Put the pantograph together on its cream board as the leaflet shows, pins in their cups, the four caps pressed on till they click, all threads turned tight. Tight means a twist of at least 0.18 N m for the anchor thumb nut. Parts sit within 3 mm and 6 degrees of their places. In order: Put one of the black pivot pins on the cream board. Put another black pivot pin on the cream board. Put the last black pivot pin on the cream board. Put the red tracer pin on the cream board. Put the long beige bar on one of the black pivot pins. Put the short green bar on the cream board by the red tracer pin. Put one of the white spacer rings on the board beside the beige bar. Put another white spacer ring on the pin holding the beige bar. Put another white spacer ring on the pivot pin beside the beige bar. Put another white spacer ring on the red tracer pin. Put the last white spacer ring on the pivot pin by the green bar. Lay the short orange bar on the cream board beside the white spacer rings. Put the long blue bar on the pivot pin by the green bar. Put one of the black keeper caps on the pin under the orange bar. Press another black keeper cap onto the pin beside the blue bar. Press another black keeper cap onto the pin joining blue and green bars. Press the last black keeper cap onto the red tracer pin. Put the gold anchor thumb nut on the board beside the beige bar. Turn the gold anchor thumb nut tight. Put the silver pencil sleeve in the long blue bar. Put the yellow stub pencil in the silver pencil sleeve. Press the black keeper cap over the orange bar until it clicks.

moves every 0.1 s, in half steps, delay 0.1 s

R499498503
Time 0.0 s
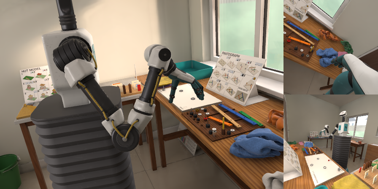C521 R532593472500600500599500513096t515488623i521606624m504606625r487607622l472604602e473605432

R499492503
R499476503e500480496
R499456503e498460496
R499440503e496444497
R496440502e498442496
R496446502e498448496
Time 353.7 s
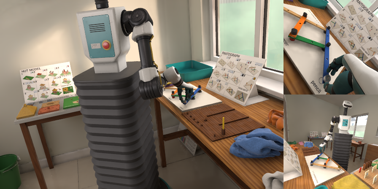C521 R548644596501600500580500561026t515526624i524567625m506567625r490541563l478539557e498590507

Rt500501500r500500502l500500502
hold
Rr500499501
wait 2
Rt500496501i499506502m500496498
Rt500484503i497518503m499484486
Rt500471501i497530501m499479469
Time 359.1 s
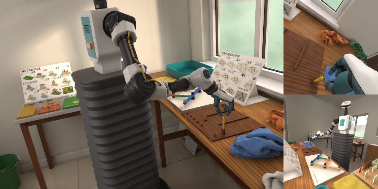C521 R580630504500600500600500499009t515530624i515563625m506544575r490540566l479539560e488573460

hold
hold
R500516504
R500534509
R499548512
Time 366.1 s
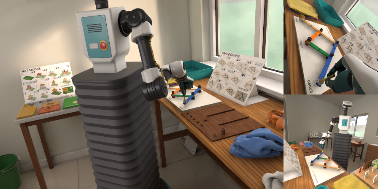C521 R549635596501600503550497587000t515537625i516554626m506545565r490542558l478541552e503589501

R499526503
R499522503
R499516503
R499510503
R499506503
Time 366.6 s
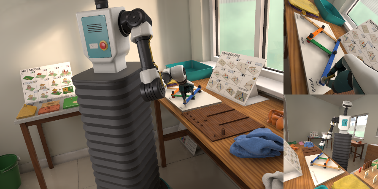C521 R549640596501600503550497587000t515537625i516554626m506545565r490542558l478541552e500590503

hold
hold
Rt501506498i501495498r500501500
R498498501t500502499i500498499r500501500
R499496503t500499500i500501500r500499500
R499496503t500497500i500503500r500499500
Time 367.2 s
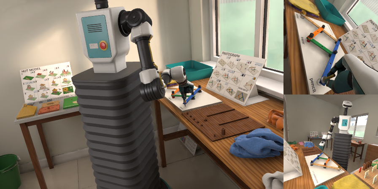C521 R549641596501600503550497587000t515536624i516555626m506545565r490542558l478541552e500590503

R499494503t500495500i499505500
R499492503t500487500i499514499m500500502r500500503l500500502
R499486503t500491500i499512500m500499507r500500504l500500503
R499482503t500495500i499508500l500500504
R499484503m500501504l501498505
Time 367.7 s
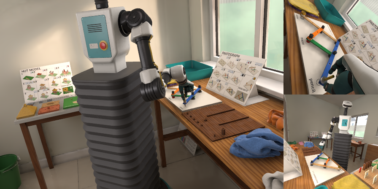C521 R549639596501600503550497587016t515525625i515568625m506544569r490541561l478541554e500590503

Ri500499500m500500502r500500502l501498503
Rm500500502r500500502l501499503
Rm500499503r500500502
Rm500500502r500500502l500500501
Rr500500502
hold
Rt500496501i500506501m500500505
Rt500485502i501515502m499505523
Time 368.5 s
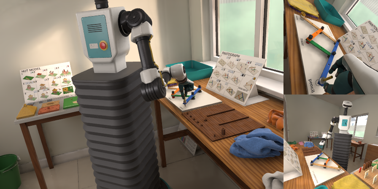C521 R549638596501600503550497587016t515525625i515568626m506544574r490541565l479539559e501590502

Rt500473501i505528501m498527544
Rt500469498i505531498m497554544r500499501
Rt500476496i506522496m500555527
Rt500487497i505511497m503532508
Rm503516500
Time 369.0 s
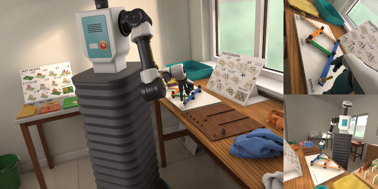C521 R549638596501600503550497587088t515493624i520602625m504590625r490540566l479539559e501590502

hold
hold
hold
R499478503t500510502i500485502m500489500
R499456507500498500500t500511501i500484501m500488500
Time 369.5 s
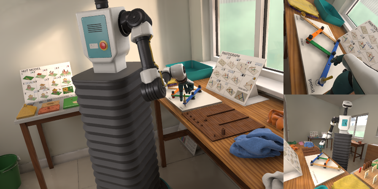C521 R549638596501600503550497587096t515488623i524606624m507606625r490540566l479539559e501590502

R500444529500492500500t500514501i500486501m500488500
R501450557498488501500t500511500i500490500m500488500
R505468590498482501500t500511500i500488500m500488500
R504484611498480501500t500512500i500489500m500488500
R505496622497478499500t500511500i500489500m500488500
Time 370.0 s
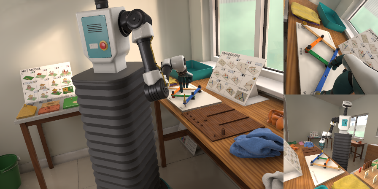C521 R550628607500600503542497591061t515508625i524582626m507585625r490540566l479539559e504594511

R505498622497476499500t500510500i500488500m500488500
R506498621497474499500t500509500i500492500m500488500
R506496621500474500500t500510500i500493500m500494500
R506496619500476500500t500502500i500498500m500499500
R506496619500476500500t500504499i500495499m500497499r500500498l500500499
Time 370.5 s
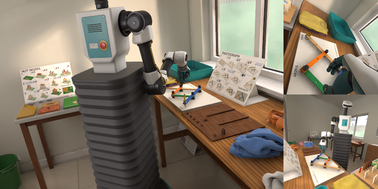C521 R551628639500600501521499598030t515523625i524568626m507569626r490540566l479539559e505599552

R504496620500476500500t500504500i500499500m500498500r500500499l500499500
R503496618500478500500t500504499i500498499m500498499
R505500613499480498500t501507499i499497499m500497499r500501498l501500498
R504506602499484498500t500501500i500501500m500499500r500500501l501500501
R502522574499488498500m500500501r500500501
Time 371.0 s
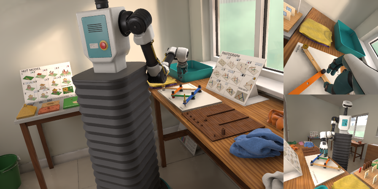C521 R553629666500600499503501600021t515529624i523564625m506566624r490540564l479539558e509591578

R499536540
R500532513502498499500
hold
hold
hold
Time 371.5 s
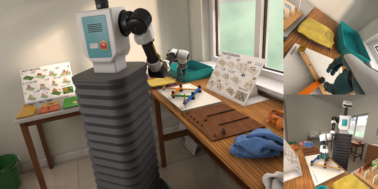C521 R553635672500600500501500600024t515527624i524567625m507567626r490540566l479539560e511588583

hold
hold
hold
R495496498
hold
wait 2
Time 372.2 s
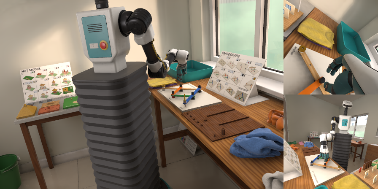C521 R553635672500600500501500600024t515527624i524567625m507567626r490540566l479539560e510588583

R497504499
R497512499
R497520499
R497522499
R497526499
R499528498
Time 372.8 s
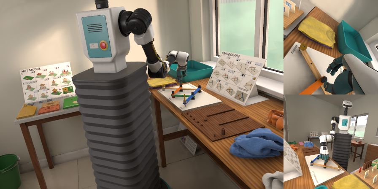C521 R553638672500600500501500600024t515527624i524567625m507567626r490540566l479539560e510588583

R499526498
R499516498
R497506499
hold
hold
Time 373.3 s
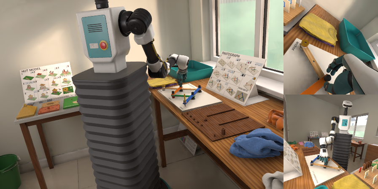C521 R553644672500600500501500600025t515527624i524567625m507567626r490540566l479539560e510588583

Rt500505500i500495500m500494500
hold
Ri500495500m500494500
Rt500504500i500495500m500494500
Rt500504500i500495500m500494500
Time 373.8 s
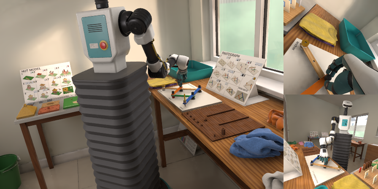C521 R553644672500600500501500600014t515532624i524561625m507560626r490540566l479539560e510588583

Rt500499500i500495500m500499499
Rt500505498i499498499m500496498
Rt501515495i499494498m499492496r500500498l500501498
Rt502524491i498491496m499488495r500500497l500500497
Rt502519494i498492497m499491496l501500497
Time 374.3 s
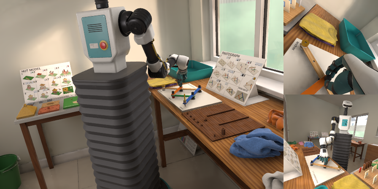C521 R553644672500600500501500600010t515533624i524558625m506558625r490540565l479539559e510588583

Ri498492497r500500497l501500497
Rr500500497
Rt501517494l500500498
R498502501r500500497l500500498
R498506501
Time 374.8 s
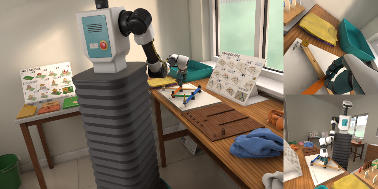C521 R553644672500600500501500600010t515534624i524559625m506558625r490540561l479539555e510588583

R497510499r500501497l500501498
R496512497t501520493i498491497m500490496l500501498
R496514497t502522492i498490496m500489495r500501498
R496516497t502525490i498489495m499488494r500501498l500501499
Rl500501499
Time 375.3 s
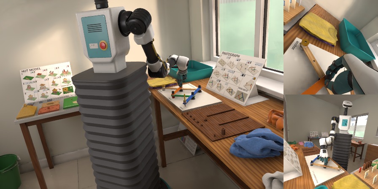C521 R553645672500600501501499600009t515534624i523558625m507557625r490541557l479540552e511588583

R498514496i498489496m499489495r499501499
Rr499502499l500501499
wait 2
R496516497
R496518497
R496520497
hold
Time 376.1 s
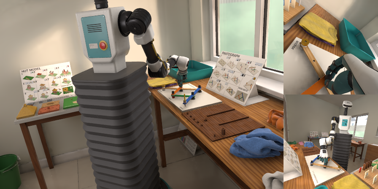C521 R553646672501600501501499600009t515534624i523558625m506557625r490543556l478542551e511588583

hold
R496506497t502519493i499492497m500491496
R496498497t500507498i500497499m500497499
R496496497t500499500i500501500m500501500
R496496497t500497500i500503500m500503500
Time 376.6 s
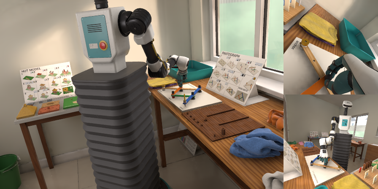C521 R553645672500600500501500600010t516533624i524558625m506557625r490543556l478542551e511588583

Rt500495500i500505500m500505500
Rt500495500i500507500m500508500r500498504l501498504
R497492499t500497500i500505500r500499504l500499503
R497486499t500496500i500506500m500507500r500498507l501498506
R497468499t500489500i500512500m500512500l500499503
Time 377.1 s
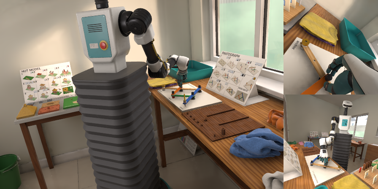C521 R553645672500600500501500600024t515527624i524566625m506566625r490542559l478541554e511588583

R497450499r500500504l500500503
R499426498500504500500r500500502l500500502
R502414490500506500500r500500502
R514422460500508500500
R527442427500508500500t500499500r500500502l501500501
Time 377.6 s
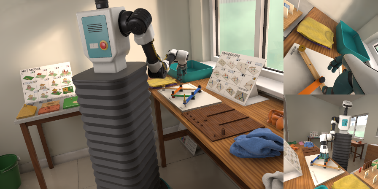C521 R553633671500600500503500600045t515517624i524577625m506577625r490541564l478540558e510589582

R539470400498510501500
R543486391500510500500
R543498391498508501500
R539498400500508500500l500499501
R533498416
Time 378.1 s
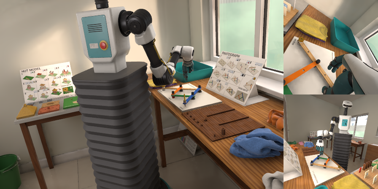C521 R563626647500600500511500599046t515516624i524577625m506577625r490541566l479540559e519595558

R526496433500504500500
R516496459
R505498482498502501500
hold
hold
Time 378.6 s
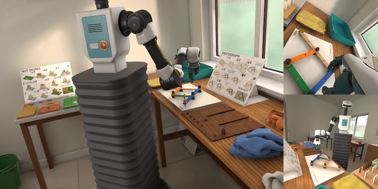C521 R568625636500600500513500599046t515516624i524577625m506577625r490541566l479539560e525594547

hold
hold
hold
hold
hold
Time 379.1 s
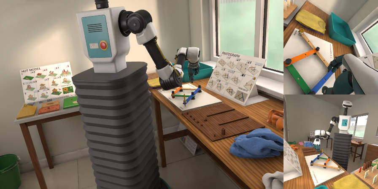C521 R568626636500600500514500599046t515516624i524577625m506577625r490541566l479539560e525594547

hold
hold
hold
hold
hold
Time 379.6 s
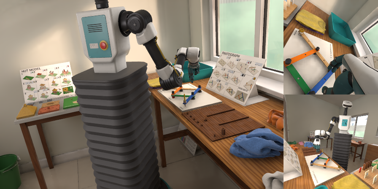C521 R568626636500600500514500599046t515516624i524577625m506577625r490541566l479539560e525594547

done
